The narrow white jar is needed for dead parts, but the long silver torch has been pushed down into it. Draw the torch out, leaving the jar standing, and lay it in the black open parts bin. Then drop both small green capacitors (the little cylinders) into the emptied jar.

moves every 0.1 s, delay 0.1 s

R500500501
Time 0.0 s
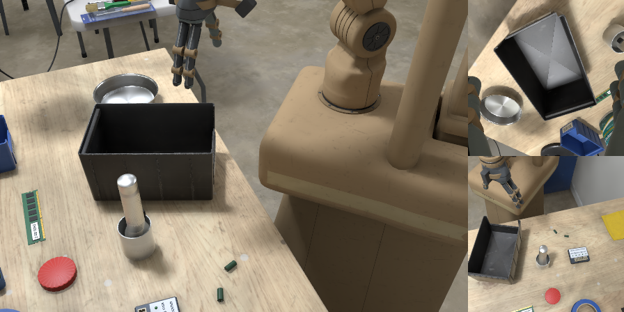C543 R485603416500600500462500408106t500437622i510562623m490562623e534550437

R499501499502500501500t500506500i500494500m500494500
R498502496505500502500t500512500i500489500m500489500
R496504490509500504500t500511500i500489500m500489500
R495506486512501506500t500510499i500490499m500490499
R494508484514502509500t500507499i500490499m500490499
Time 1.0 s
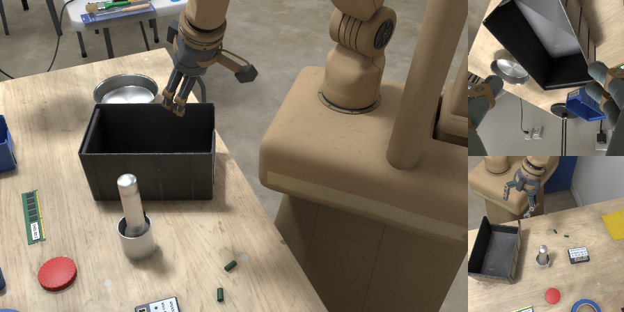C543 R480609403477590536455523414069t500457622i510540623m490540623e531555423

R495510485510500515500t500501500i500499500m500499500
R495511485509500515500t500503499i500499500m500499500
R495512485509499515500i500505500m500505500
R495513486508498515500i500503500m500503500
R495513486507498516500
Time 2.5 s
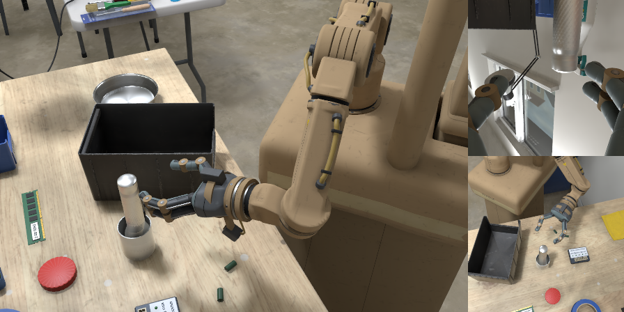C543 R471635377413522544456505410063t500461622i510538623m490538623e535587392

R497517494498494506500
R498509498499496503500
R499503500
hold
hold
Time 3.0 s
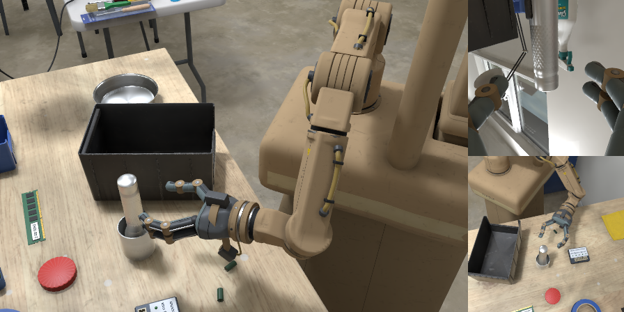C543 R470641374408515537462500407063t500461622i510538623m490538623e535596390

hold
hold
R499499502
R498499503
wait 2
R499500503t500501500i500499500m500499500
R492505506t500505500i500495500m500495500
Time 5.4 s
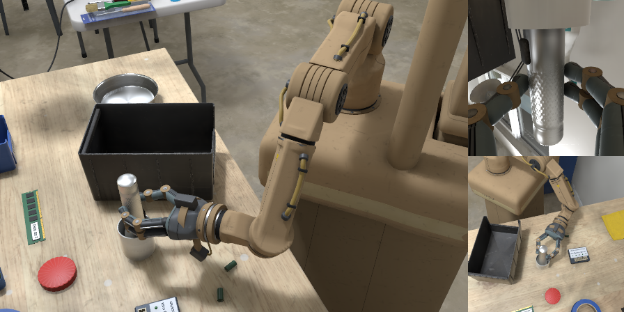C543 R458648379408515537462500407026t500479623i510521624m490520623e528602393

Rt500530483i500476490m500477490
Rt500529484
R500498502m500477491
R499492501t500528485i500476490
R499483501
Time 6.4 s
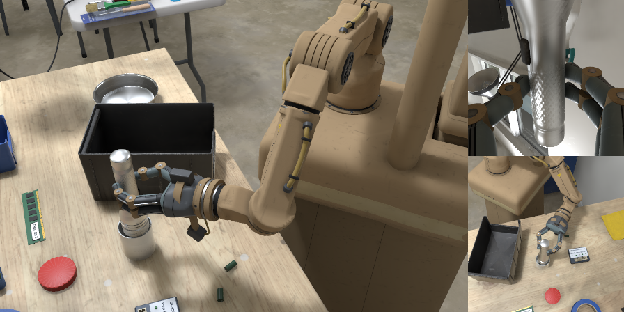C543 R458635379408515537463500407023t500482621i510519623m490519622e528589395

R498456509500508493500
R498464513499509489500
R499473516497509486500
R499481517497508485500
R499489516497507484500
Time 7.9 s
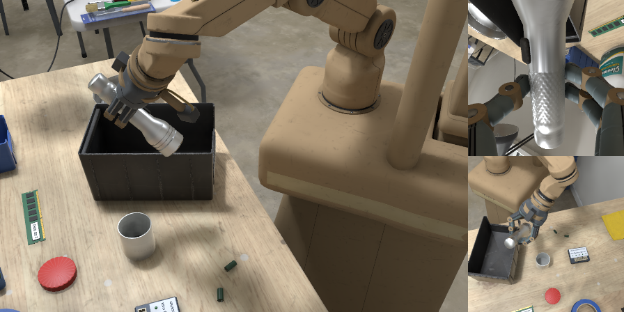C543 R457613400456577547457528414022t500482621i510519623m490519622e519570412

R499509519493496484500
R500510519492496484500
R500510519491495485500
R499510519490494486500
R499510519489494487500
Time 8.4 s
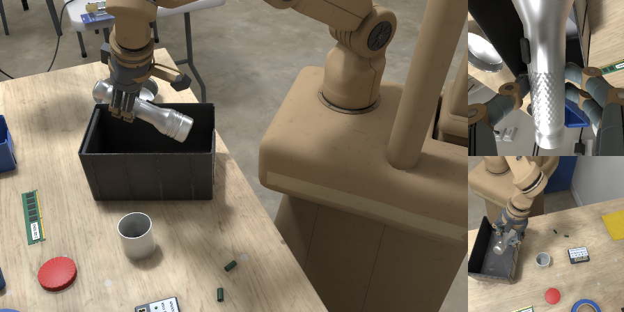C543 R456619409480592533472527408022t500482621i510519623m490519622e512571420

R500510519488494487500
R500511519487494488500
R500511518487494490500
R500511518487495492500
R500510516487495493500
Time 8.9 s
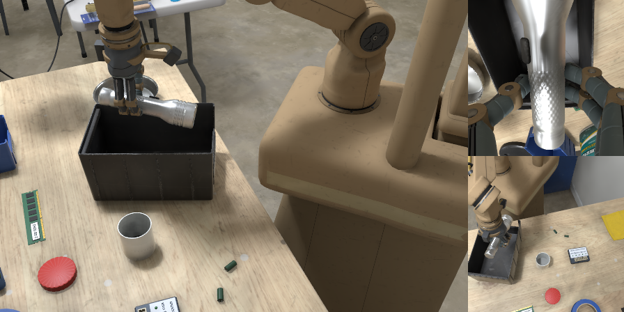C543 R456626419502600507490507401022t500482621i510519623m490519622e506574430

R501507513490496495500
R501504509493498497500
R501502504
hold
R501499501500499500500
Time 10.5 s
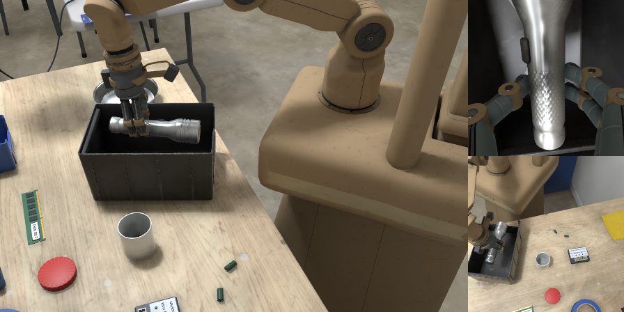C543 R456643424513599491496492400022t500482621i510519623m490519622e501582437

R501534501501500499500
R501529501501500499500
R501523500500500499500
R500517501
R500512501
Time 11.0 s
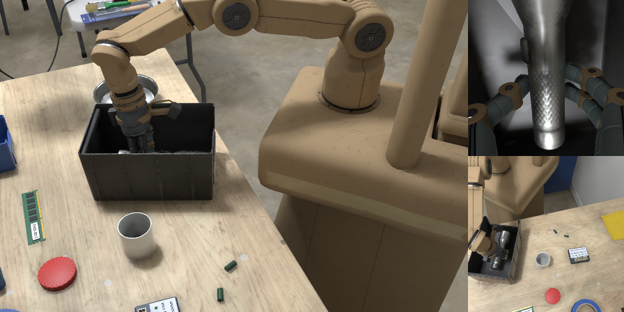C543 R456664424516598493496493400022t500482621i510519623m490519622e498592436

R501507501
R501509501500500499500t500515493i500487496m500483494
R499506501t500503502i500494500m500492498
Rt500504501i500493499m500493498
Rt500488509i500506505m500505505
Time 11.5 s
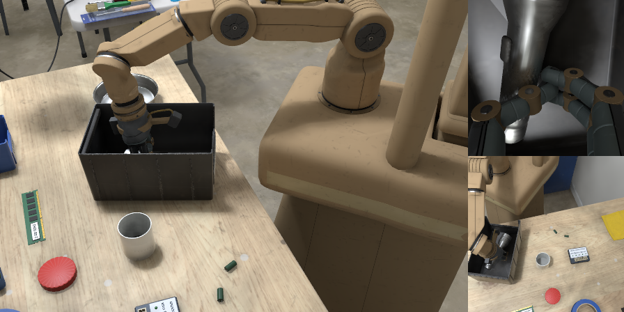C543 R456668424516598492496493400000t500502613i510503618m490503618e497595436

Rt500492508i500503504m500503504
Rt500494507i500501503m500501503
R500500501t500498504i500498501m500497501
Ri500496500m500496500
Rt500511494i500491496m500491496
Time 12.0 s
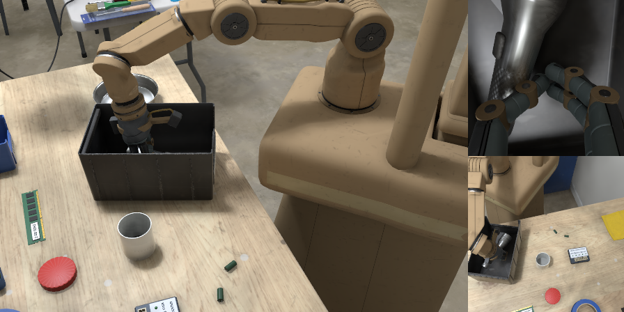C543 R456668424516598492496493400000t500496622i510506623m490506623e497595436

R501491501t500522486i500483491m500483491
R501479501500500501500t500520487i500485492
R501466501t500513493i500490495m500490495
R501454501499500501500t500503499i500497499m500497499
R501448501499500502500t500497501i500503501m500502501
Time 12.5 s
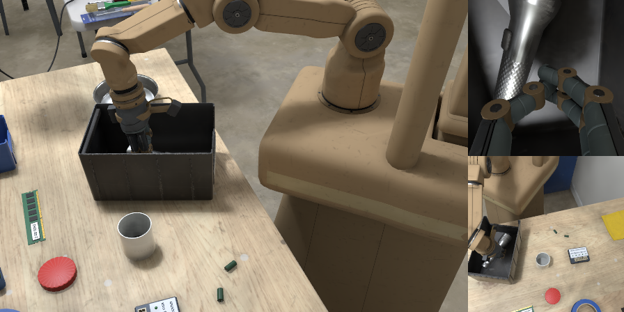C543 R456659424515599492496493400000t500502619i510500621m490500621e499588436

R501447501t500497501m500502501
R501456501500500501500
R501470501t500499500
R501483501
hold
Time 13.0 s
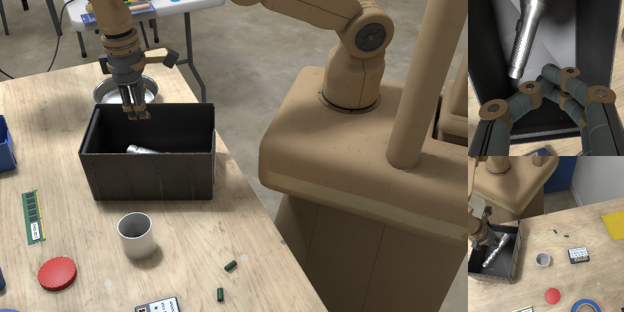C543 R456635424512599492496492400000t500499621i510503622m490503623e502578437

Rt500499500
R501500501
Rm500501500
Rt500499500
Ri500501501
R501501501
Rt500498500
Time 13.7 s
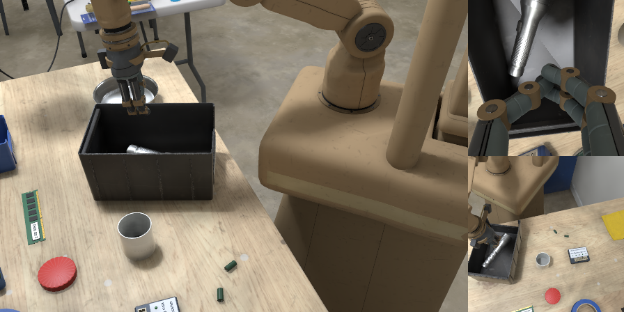C543 R456633424512599492496492400000t500499620i510503622m490503622e502578437

R501500500
hold
hold
Rt500498501i500503501m500503501
Rt500489505i500513505m500513505
Rt500467508i500529507m500530507
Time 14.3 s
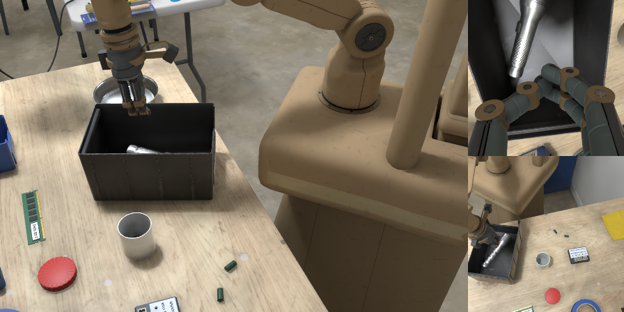C543 R456633424512599492496492400000t500498620i510504623m490503622e502578437

Rt500453506i500547504m500546504
Rt500454500i500548497m500547498
Rt500465494m500532495
Ri500518494m500517495
Ri500507497m500508496
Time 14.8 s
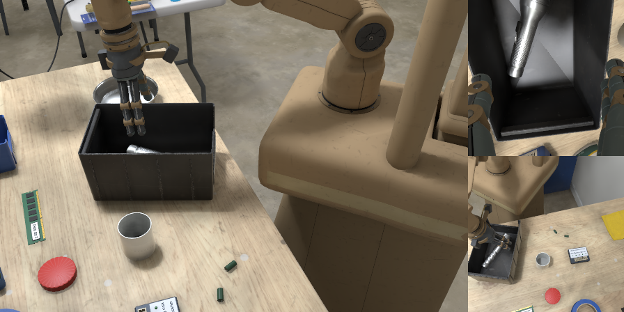C543 R456633424512599492496492400103t500441624i510559626m490558626e502578437

hold
R503500499500499500500t500503499i500497499m500498498
R508499492500497500500t500510500i500490499m500491499
R514498482501494499500t500512500i500489499m500489499
R522498471502490498500t500511500i500490499m500489500
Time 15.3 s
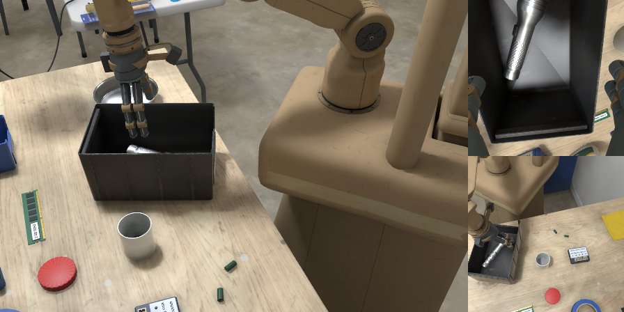C543 R459633421513599493499493400098t500443622i510555624m490556624e504576436

R528499463502487498500t500509500i500489500m500489500
R530500460502486499500t500506500i500488496m500488496
R530502460502485500500t500505499i500488492m500489492
R531505460501484501500t500505497i500488487m500488487
R531507460500483502500t500507495i500489489m500489489
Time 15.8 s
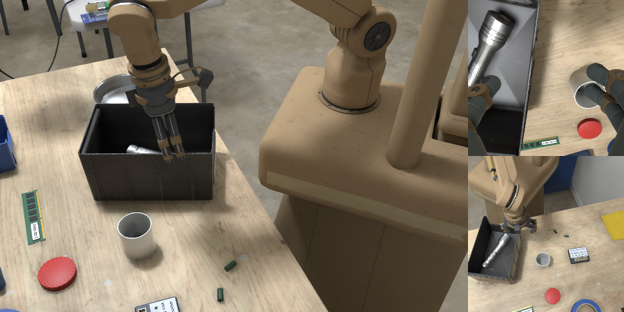C543 R474633400514599501525498403068t500455622i510537618m490537618e512569425

R530510461500483503500t500508492i500491493m500491493
R529515462499483504500t500510489i500497498m500497498
R527521464498483504500t500511490i500497499m500497499
R525527466497485504500t500509494i500498500
R522534471497487504500t500504501i500497499m500497499
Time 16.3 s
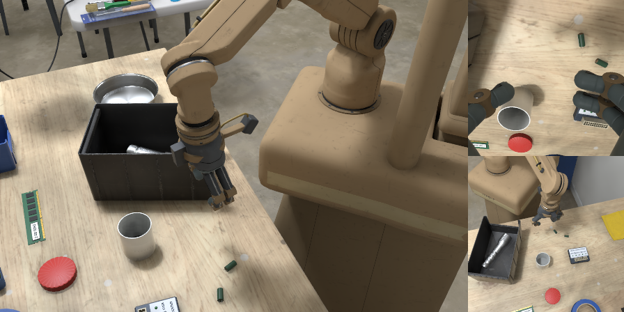C543 R488641381507600505552501414045t500468611i510527609m490528609e521567413

R518539478497488503500t500493505i500499500m500499500
R512542486496491502500t500497500
R506539492497494502500t500501497
R502530496498497501500t500504496
R501519499498498500500t500503498
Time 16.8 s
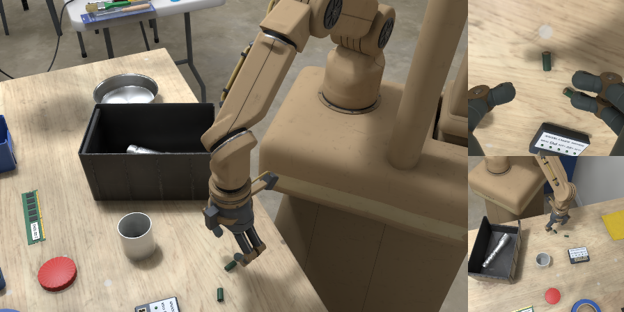C543 R497663369500600502568501426041t500470609i510526609m490526609e523575404

R500508501t500503500
Rt500502500
hold
R500500501
R500502501t500504500i500496500m500496500
R499509501t500505500i500495500m500495500
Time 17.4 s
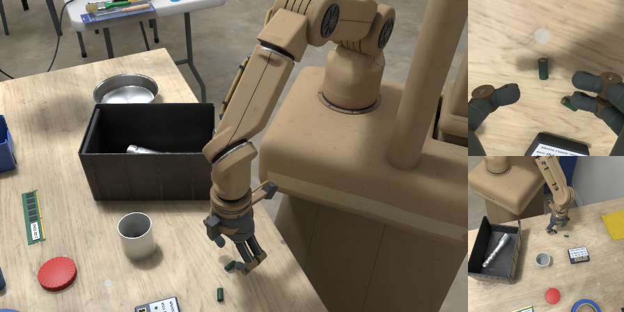C543 R497666369500600500568500427038t500473608i510526609m490526609e523577403

R499515501i500495500m500495500
R499516501t500503500i500495500m500495500
R500514501499501501500t500502500i500495500m500495500
R500511502t500502500i500495500m500495500
R500507502500500500500t500503500i500495500m500495500
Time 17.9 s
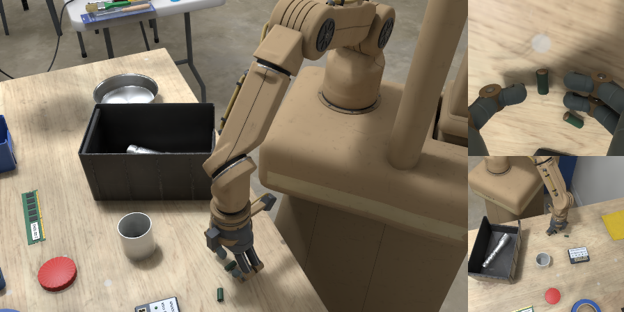C543 R497673368500600500568500427026t500478608i510519609m490519609e521582401

R499503501t500504500i500495500m500495500
Rt500504500i500495500m500495500
Rt500504500i500495500m500495500
Rt500504500i500495500m500495500
Rt500504500i500495500m500495500
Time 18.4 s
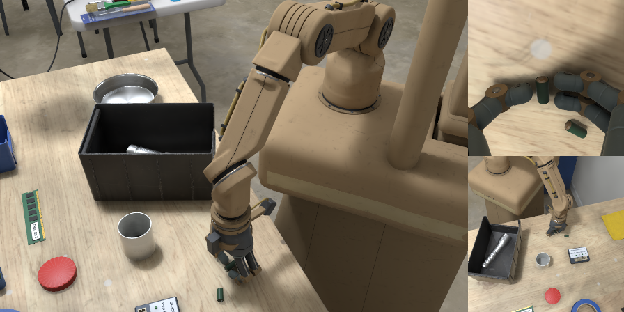C543 R497675368500600500568500427014t500483609i510512609m490512609e521583401

Rt500504500i500495500m500495500
Rt500505500i500495500m500495500
Rt500500499i500499500m500499500
Rt500502498i500499499m500499499
Rt500504496i500497497m500497497
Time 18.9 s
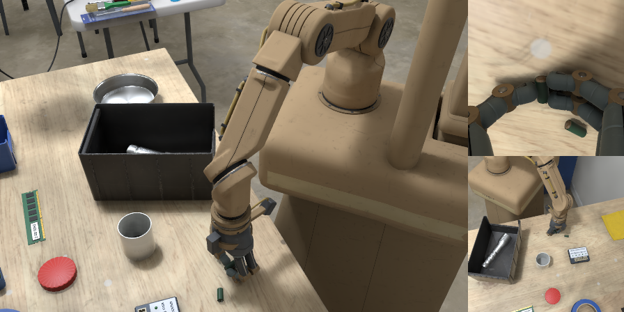C543 R497675368500600500568500427006t500487609i510507610m490507610e521583401

Rt500506496i500496497
hold
Rt500505498i500496498m500496498
hold
R499494502t500504499
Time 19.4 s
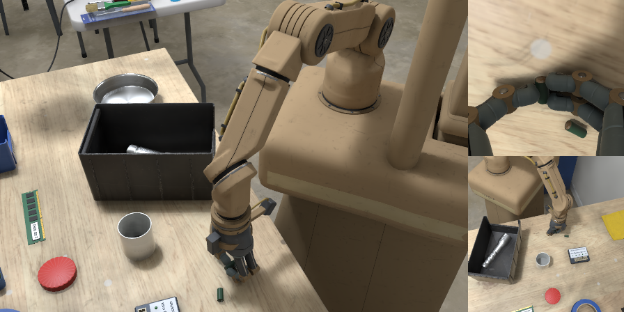C543 R497675368500600500568500427004t500488607i510507609m490507608e521583401

R497487502500498500500
R493478503500496500500
R488471505499495501500
R481465507499493502500
R474462508499491502500
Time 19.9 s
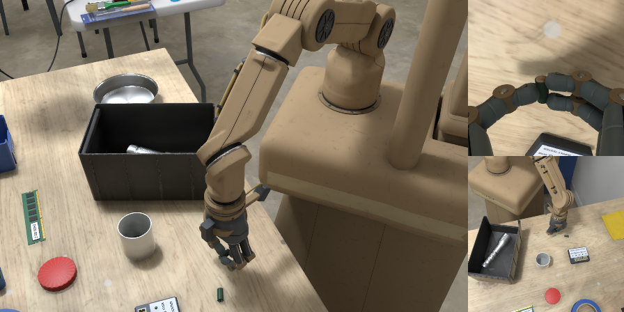C543 R494666369499600499572500430004t500488608i510506609m490507608e521578404

R465468510499489503500
R457478513499488504500
R453489514498487504500
R452499514498486505500
R458506513499488505500
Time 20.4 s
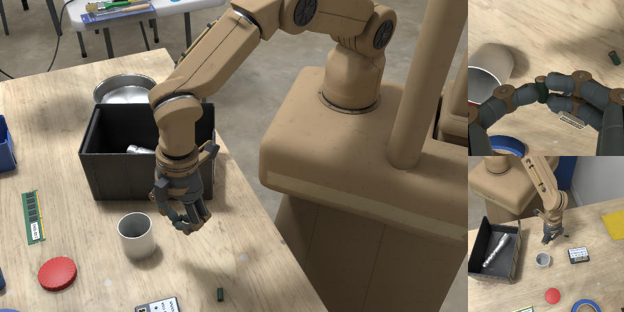C543 R476652374495600496583502444004t500488608i510506609m490507608e515577410

R466510511499490505500
R476511507499492505500
R486511505499495503500
R493507503
hold
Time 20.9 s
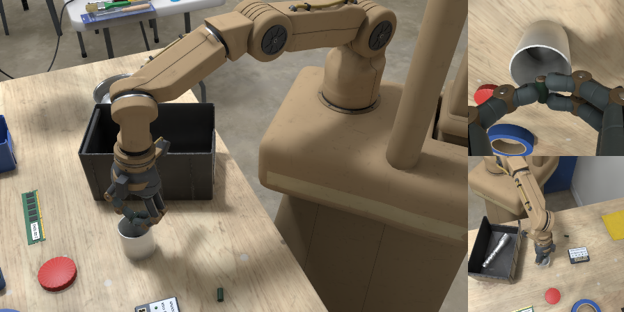C543 R457657379489599492592508462004t500488608i510506609m490506608e507589413

R500501501500500501500
hold
hold
Ri500496498
Rt500502499i500498499m500498499
Rt500499500i500501500m500501500
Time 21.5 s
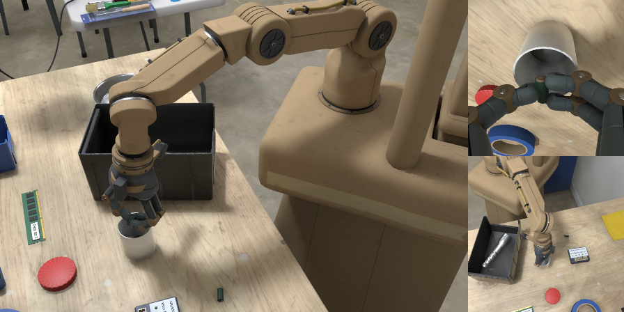C543 R457657379488599492592509462004t500488608i510506609m490507608e507590413

hold
Rt500498500i500502500m500502500
Rt500498500i500502500m500502500
Rt500496500i500504500m500504500
Rt500495500i500509500m500509500
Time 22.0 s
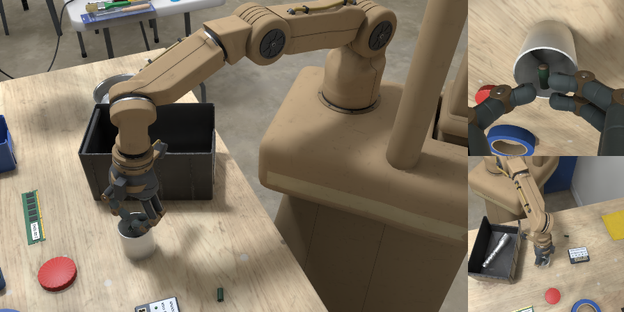C543 R457657379488599492592509462009t500485608i510509609m490509609e507590413

Rt500497500
hold
hold
hold
hold
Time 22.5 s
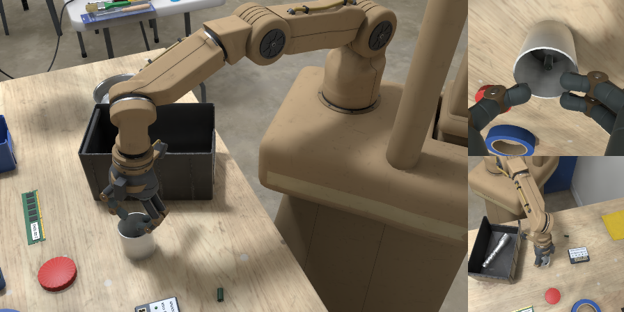C543 R457657379488599492592509462021t500481608i510517609m490517609e507590413

hold
R507495497500498499500t500497500i500504500m500504500
R516491491501495498500t500492500i500508500m500508500
R526490485502491498500i500508500
R535491479503489497500
R540494476503488496500
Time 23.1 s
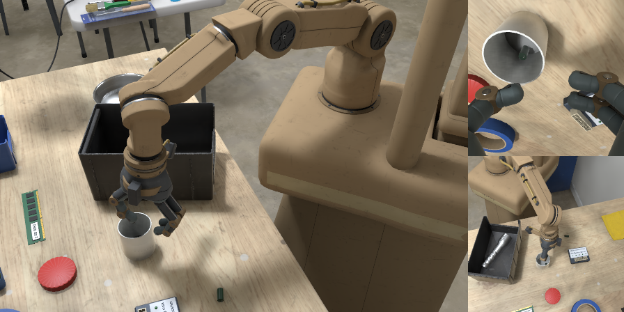C543 R465654373491599493596507472035t500475608i510524609m490524609e510586411

R541500475503487496500
R539508476503486496500
R537516477503487496500
R532522481502488497500
R525526485501490497500
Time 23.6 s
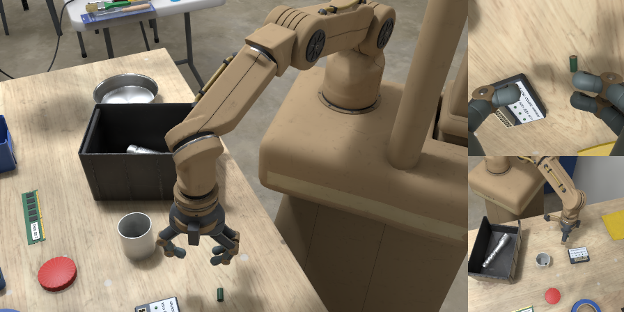C543 R486658359498600499600502496038t500473608i510526609m490525609e519586402

R517522491501493498500
R510515496500496499500
R504508499
hold
hold
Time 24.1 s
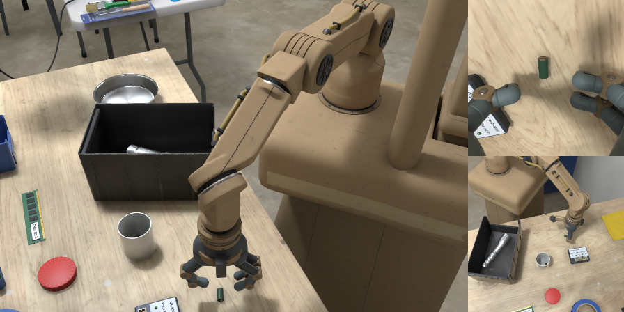C543 R493667355500600500600500505038t500473608i510526609m490525609e522593397

R500499502
hold
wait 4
R499499503
hold
hold
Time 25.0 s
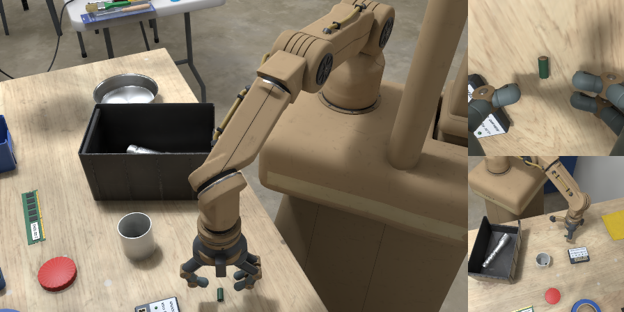C543 R493667355500600500600500505038t500473608i510526609m490525609e522592398

hold
R501507502t500507500i500495500m500495500
R501514502
R500516501i500495500
R500515501i500495500m500495500
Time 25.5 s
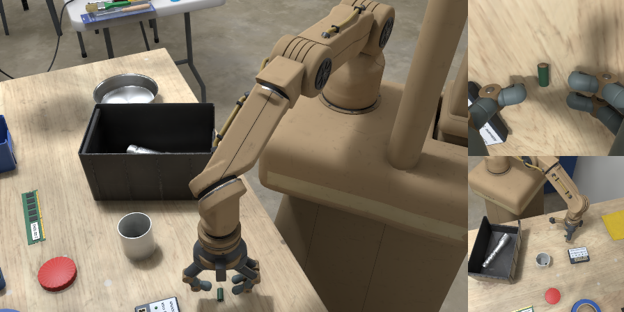C543 R493670355500600500600500505030t500478608i510523609m490522609e521594397

R500511502i500495500m500495500
R500508502t500501500i500495500
Rt500502500i500495500m500495500
Rt500503500i500495500m500495500
Rt500504500i500495500
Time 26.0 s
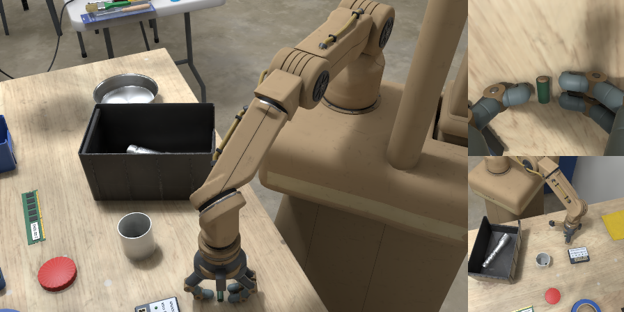C543 R493675355500600500600500505020t500481608i510515609m490515609e521599397

Rt500504500i500495500m500495500
Rt500504500i500495500m500495500
Rt500504499i500495500
Rt500504499i500495500m500495500
Rt500504500i500495500m500495500
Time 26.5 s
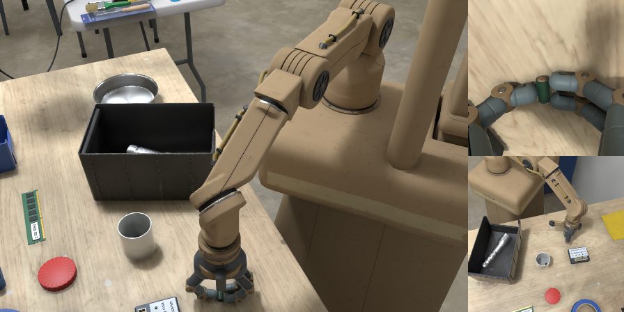C543 R493675355500600500600500505008t500487608i510508609m490509609e521599397

Rt500500499i500499500m500500499
Rt500502498i500499498m500499498
Rt500504497i500497497m500498498
Rt500505497m500497498
R500499502t500505498i500496498m500496499
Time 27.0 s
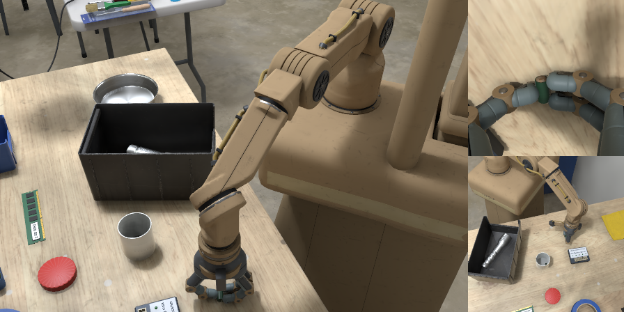C543 R493675355500600500600500505005t500488608i510507609m490508608e521599397

R499492503500501500500
R496484505500502500500
R492475507500504500500i500495498m500496498
R489468510499506501500t500505497
R482463515498508501500
